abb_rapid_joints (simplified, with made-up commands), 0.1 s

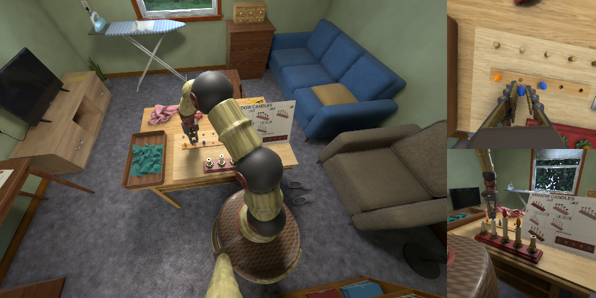R joints -7 26 31 83 0 39 13, 636 78 93, 1 0 -100, -11 -99 0, 19. Torso joints 249. Camera 41 162 925, 46 -24 -86, -45 -89 0
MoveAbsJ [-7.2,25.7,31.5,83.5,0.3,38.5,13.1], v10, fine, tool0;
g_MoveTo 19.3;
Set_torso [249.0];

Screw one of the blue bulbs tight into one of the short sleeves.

MoveAbsJ [-7.1,21.0,32.3,87.7,0.4,38.4,-9.6], v200, fine, tool0;
g_MoveTo 9.8;
